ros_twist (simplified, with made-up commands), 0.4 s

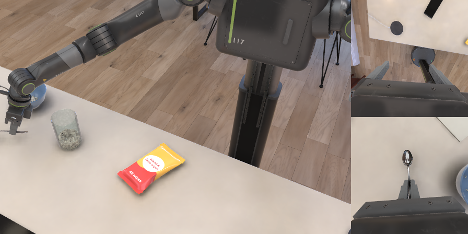R 510 -708 48, 24 -30 -92, -89 -46 -8, 6. L 312 319 383, 0 0 -100, 0 -100 0, 110. Camera 1096 121 965, -66 -27 -70, -39 92 1

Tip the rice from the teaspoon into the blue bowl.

right_twist: {linear: {x: 0.005, y: -0.001, z: -0.063}, angular: {x: -0.14, y: 0.11, z: 0.07}}
right_gripper: {position: 0.004}
left_twist: {linear: {x: 0.000, y: 0.000, z: 0.000}, angular: {x: 0.00, y: 0.00, z: 0.00}}
left_gripper: {position: 0.110}
